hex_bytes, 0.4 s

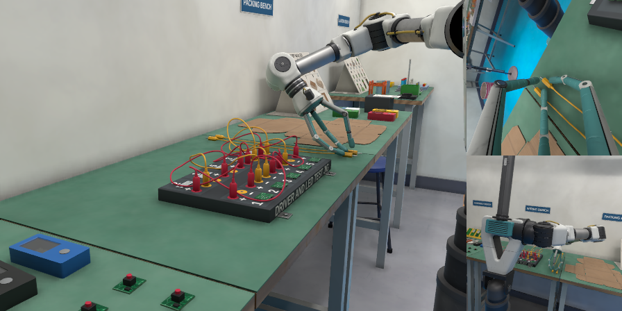R 313 278 1181, 61 72 -33, -64 69 34, 24, tips 0 -18 200, 16 9 200, -16 9 200. Base. Camera 1102, 0 25 97, 100 -1 0

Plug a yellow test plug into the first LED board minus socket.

7FA84785C807806802ED780085A7F77B17D47FD8477D67FA800800800
